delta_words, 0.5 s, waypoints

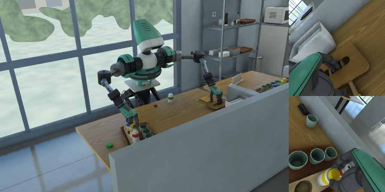R -118 792 1420, 2 100 4, 85 1 -53, 21, tips 15 27 124, 23 64 125, 7 63 125, -10 43 56, -22 41 51. L 520 893 1899, 0 100 0, -54 0 84, 50, tips 15 -14 124, 24 -79 125, 6 -79 125, -10 -41 66, -22 -39 60. Base. Camera 913, -2 39 92, 100 6 0

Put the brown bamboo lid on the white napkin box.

R right 0 tipaway 0 open 2t500499500i500501500m500501500r500500500l500500500 L right 0 close 13t500493500i500506500m500507500r500500500l500500500 B500500500
